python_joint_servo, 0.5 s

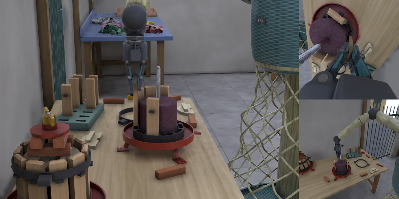R joints 115 4 44 83 -53 -55 -11, 806 83 966, 0 0 -100, 92 -39 0, 13. Torso joints 712. Base. Camera 1421 1436 1363, -42 -86 -29, -90 44 0
arm.servo_j([2.005, 0.074, 0.766, 1.445, -0.922, -0.961, -0.199])
arm.gripper.move(0.013)
torso.move(0.712)
base.move(0.000, 0.000, 0.000)

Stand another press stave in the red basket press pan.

arm.servo_j([1.965, 0.063, 0.752, 1.440, -0.958, -0.921, -0.177])
arm.gripper.move(0.000)
torso.move(0.713)
base.move(0.000, 0.000, -0.001)
